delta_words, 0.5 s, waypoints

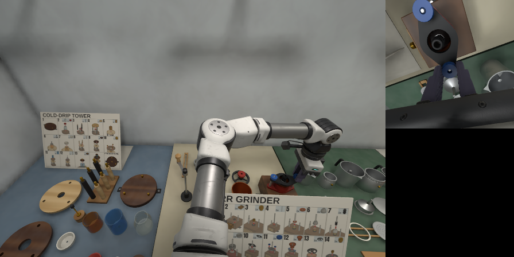R 413 543 415, 0 100 1, 19 -1 98, 23. Base. Camera 1477, 0 60 80, 100 0 0

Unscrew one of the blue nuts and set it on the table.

R left 1 up 17 away 1 cw 6 close 23 B500500500
